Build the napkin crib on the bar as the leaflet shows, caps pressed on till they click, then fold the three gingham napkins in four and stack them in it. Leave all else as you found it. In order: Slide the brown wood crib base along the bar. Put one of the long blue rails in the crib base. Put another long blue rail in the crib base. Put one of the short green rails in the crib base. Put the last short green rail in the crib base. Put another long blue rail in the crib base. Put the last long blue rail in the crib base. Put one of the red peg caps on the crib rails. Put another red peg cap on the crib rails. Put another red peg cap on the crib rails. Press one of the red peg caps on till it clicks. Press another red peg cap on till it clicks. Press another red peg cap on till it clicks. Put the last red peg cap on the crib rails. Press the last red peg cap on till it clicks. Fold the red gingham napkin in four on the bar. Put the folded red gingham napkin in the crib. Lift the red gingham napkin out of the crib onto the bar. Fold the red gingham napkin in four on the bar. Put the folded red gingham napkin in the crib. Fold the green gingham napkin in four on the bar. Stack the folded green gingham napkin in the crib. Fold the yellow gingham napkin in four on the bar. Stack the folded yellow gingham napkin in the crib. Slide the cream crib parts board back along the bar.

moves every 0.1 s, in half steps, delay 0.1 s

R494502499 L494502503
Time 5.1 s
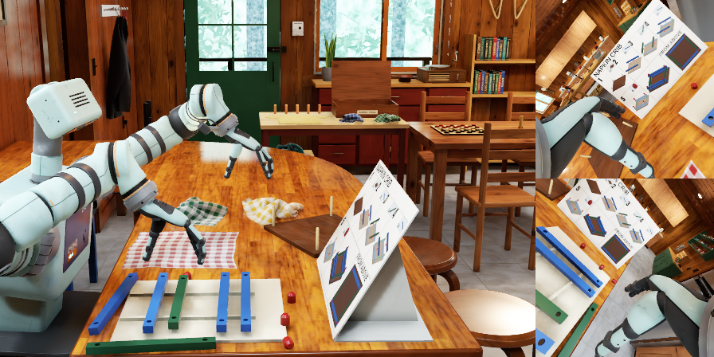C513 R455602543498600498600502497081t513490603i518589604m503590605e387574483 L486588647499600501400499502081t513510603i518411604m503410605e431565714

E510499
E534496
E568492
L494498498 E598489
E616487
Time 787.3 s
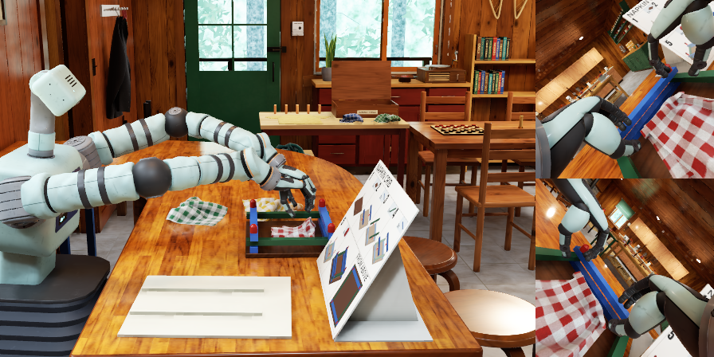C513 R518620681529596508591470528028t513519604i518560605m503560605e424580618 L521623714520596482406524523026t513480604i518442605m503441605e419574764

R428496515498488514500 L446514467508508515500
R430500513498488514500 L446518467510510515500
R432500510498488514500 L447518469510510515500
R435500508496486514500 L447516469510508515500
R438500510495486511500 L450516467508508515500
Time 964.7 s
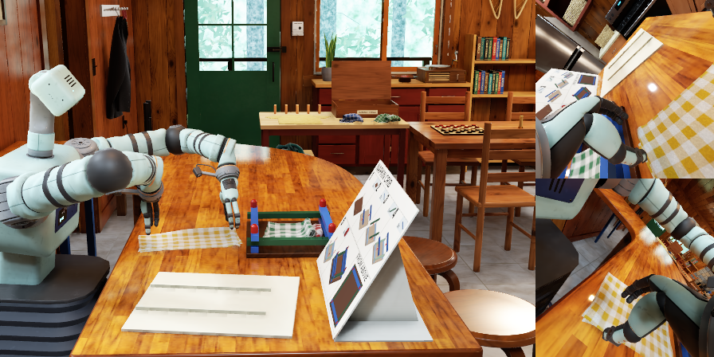C513 R421629676498600501502499600054t513506604i518573605m503573605e410568582 L472630690506600501471501596054t513494604i518427605m503427605e418588773

R504496499500516500500 L478494513500480502500
R504498499500516502500 L478494513499480504500
R504498499500518500500 L478494511499482504500
R504498501500518500500 L480494514500482502500e507500489
R504498501500516502500 L480494514500480502500e505498493
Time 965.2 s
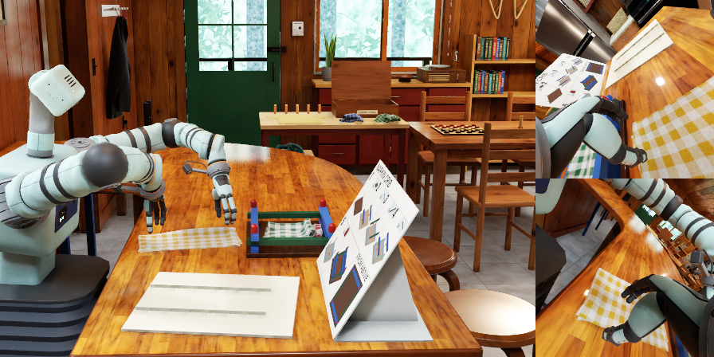C513 R424628675497600501518500598054t513506604i518573605m503573605e408564582 L467628694502600501454500589054t513494604i518427605m503427605e414584779

R504498499500516502500 L478494513498480504500
R504498499500518500500 L478496511498482504500
R506498501500518500500 L479498509500482502500
R506500503500516500500 L479500507500480502500
R506502503500516500500 L481502508498480500500
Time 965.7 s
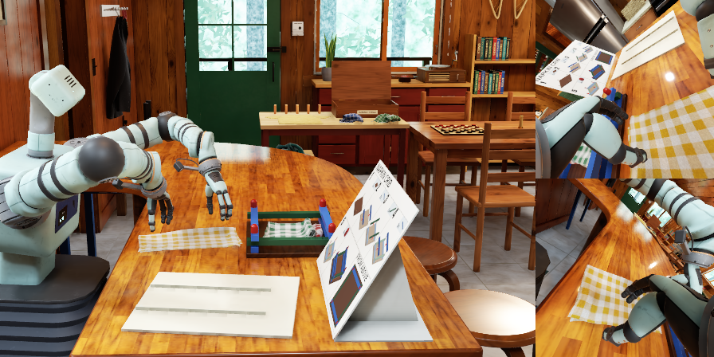C513 R427627675495600502533500594054t513506604i518573605m503573605e406562582 L462627697500600499439500579054t513494604i518427605m503427605e410580783

R505502505500518500500 L481502508498482500500
R507504509500518500500 L479502505498482502500
R507506509500516500500e520512519 L479502505498480502500
R507506509500516500500 L481504508498480500500
R507506509502518498500 L479504507498482500500
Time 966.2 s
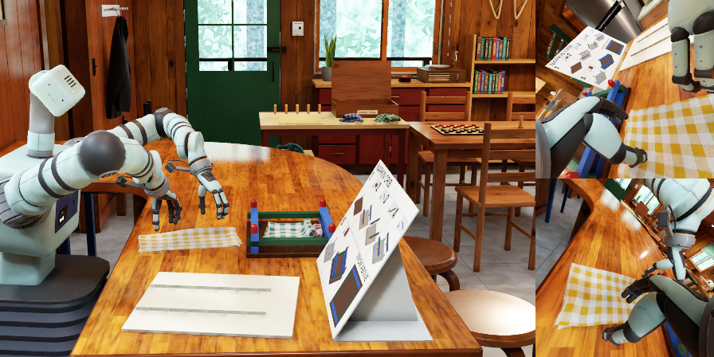C513 R430627676495600503548500588054t513506604i518573605m503573605e406559584 L458627700499600497425501566054t513494604i518427605m503427605e407577785

R507506509502518498500 L479502505498482500500
R507506507500516500500 L481502506498482500500
R507506507500516500500 L479502505498480502500
R507506507500516500500 L479502505498480502500
R507504507502518500500 L479504505498482500500
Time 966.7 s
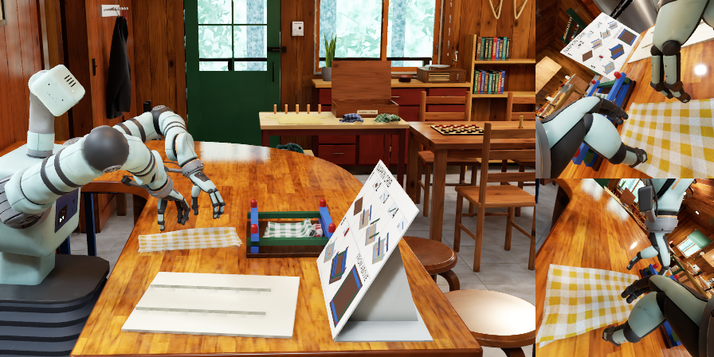C513 R435628678496600505561498579054t513506604i518573605m503573605e408558588 L454628702500600495414503551054t513494604i518427605m503427605e404576787

R507504509502518500500 L479504507498482502500
R507506509500516500500 L479502505498480502500
R507506507500516500500 L479502505498480500500
R507504507502516498500 L479502505498482500500
R509504507502518498500 L479504505498482502500
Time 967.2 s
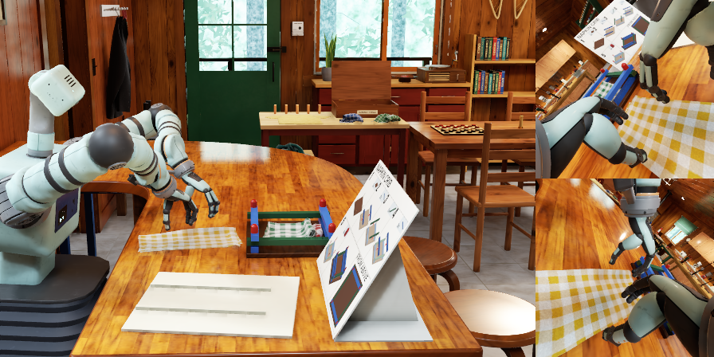C513 R439629680496600507573498568054t513506604i518573605m503573605e409557592 L450629704501600492406504534054t513494604i518427605m503427605e403574788

R507506507500518500500e519514525 L479506503498480502500
R507508509500516500500e519514527 L480510501500480500500
R509512511500516500500 L478514499500482500500
R508518513500516500500 L476518497500482500500
R508522513500516500500 L478518497500482500500
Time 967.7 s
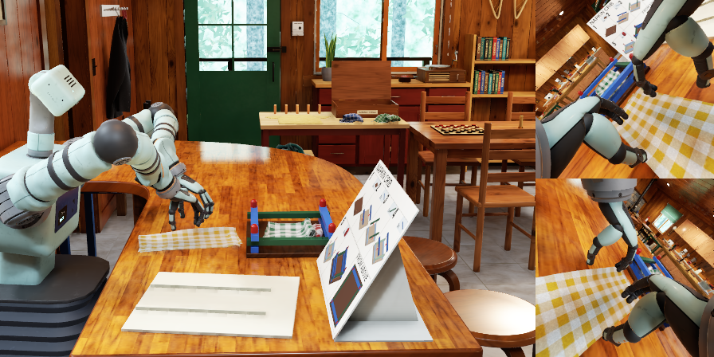C513 R443630682498600509583497555054t513506604i518573605m503573605e411556597 L445631706502600491401504517054t513494604i518427605m503427605e404574787

R506524513500516500500 L480516497500484500500
R502520512500514500500 L482514498500486500500
R499516508500508498500 L484510496500488500500
R499510506500506498500 L487506494502492500500
R496506501 L491504495
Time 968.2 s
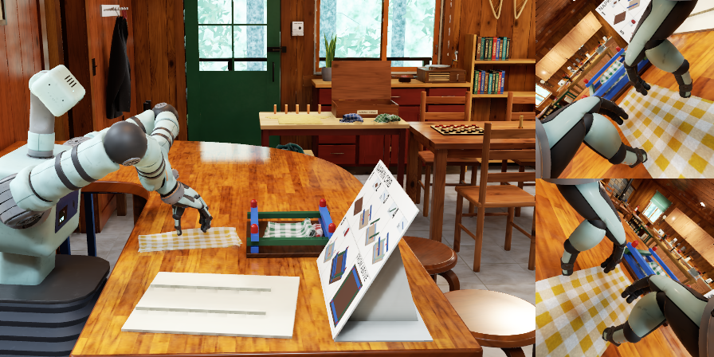C513 R446635685500600509590496544054t513506604i518573605m503573605e414558604 L442635706504599491400504502054t513494604i518427605m503427605e407573784

hold
hold
R494502501
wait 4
R492502499 L493500495
L491500493
R492502499
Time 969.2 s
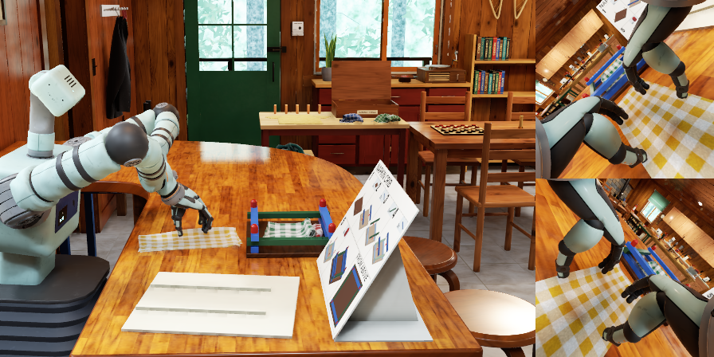C513 R447635685500600509590496543054t513506604i518573605m503573605e414559604 L442635706504600492400504501054t513494604i518427605m503427605e408573783

hold
hold
R494508501 L495506495
R492512501 L494510497
R492516503 L494516497
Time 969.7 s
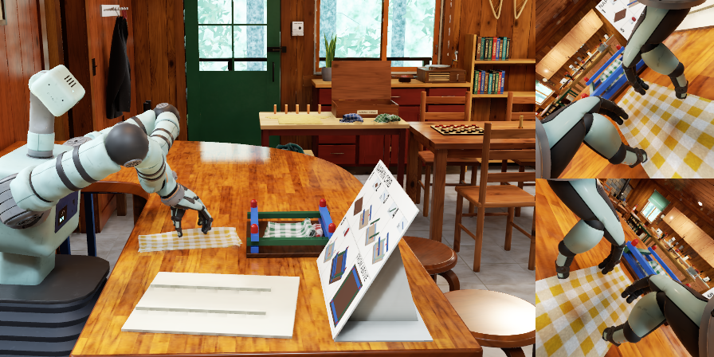C513 R447636685500600509590496543054t513506604i518573605m503573605e415559604 L441636706504600492400504501054t513494604i518427605m503427605e408573782

R492520503 L492520497
R494522503 L492520497
R492522503 L494518497
R492518501 L494516497
R494512501 L492512497
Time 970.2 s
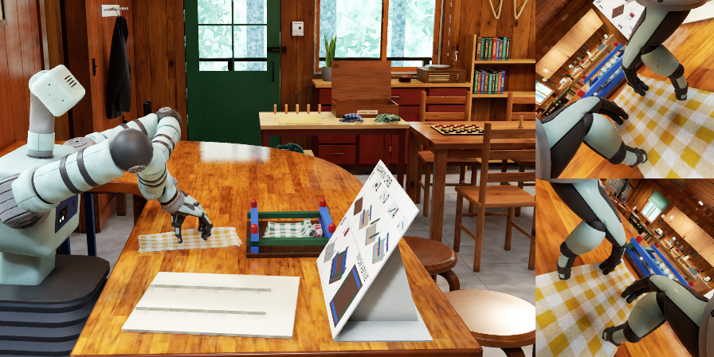C513 R446641686500600509590496543054t513506604i518573605m503573605e417562606 L441641706504600492400504501054t513494604i518427605m503427605e409577782

L493506495
R492504499
hold
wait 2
R494508501 L495506495
R494510501 L495508495
